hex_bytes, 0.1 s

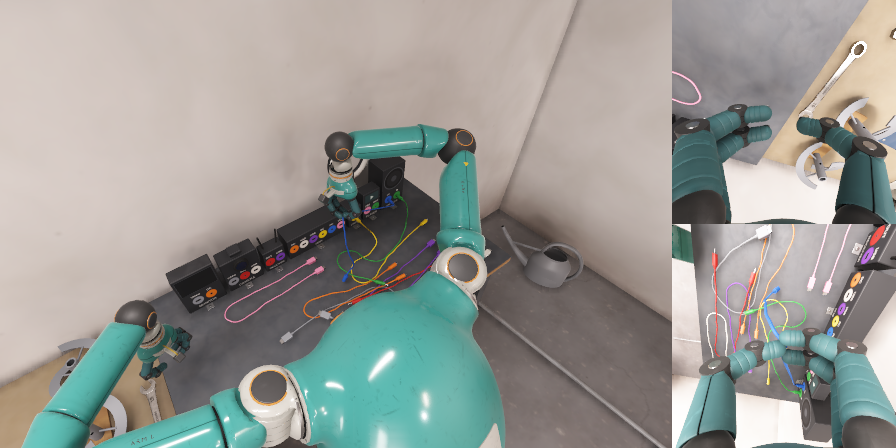R -19 714 719, 0 100 -1, -78 0 62, 0, tips 0 -7 130, 12 4 131, -12 5 132. L -462 848 367, -11 99 6, -52 -1 -85, 24, tips 0 21 130, 12 -20 131, -12 -20 131. Base. Camera 994, -4 72 69, 100 6 0

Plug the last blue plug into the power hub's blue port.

7FB84E7D3800800800FFF800800800800800800800800800800800800800800800CE0800800800800800800800800800800800800
